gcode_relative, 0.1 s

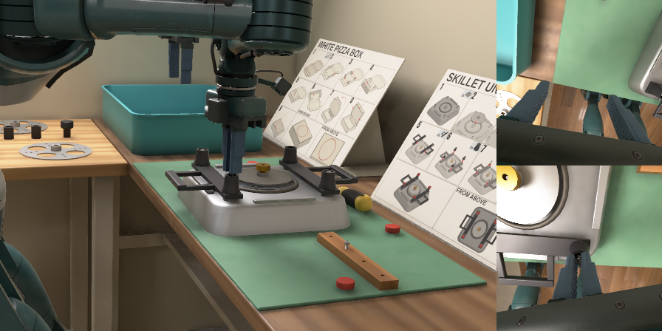R 384 -90 917, 0 0 -100, 27 -96 1, 8. L 401 296 1011, 1 -1 -100, 0 -100 1, 80. Base. Camera -54 -1245 1241, 36 90 -25, 93 -36 6

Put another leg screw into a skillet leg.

T1 G91 G1 X0.0 Y0.0 Z-1.2 A0.0 B0.0 C0.0 S0.4
